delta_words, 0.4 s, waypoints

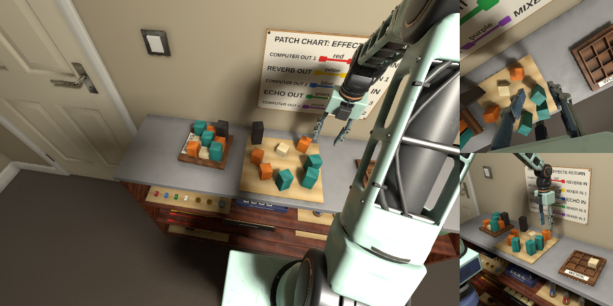R 335 574 488, 0 100 0, 91 -1 -41, 58. Base. Camera 1569, 0 81 59, 100 0 0

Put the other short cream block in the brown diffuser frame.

R left 123 down 14 away 42 cw 8 B500500500
